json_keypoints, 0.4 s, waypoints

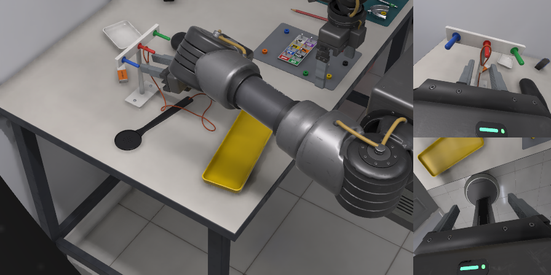R 308 -74 256, 0 0 -100, 0 -100 0, 110. L 727 36 121, 98 6 -21, 6 -100 0, 35. Camera -149 954 1187, 42 -55 -72, -79 -61 0
{"right": {"points": [307.9, -73.8, 375.9, 307.8, -8.7, 256.0, 307.9, -138.7, 255.9]}, "left": {"points": [610.4, 28.4, 146.4, 729.2, 8.2, 121.2, 725.8, 63.1, 121.3]}}

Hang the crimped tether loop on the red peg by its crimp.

{"right": {"points": [307.6, -73.9, 376.1, 307.6, -8.7, 256.2, 307.7, -138.7, 256.0]}, "left": {"points": [606.2, 28.6, 147.4, 724.8, 8.3, 121.3, 721.4, 63.2, 121.2]}}
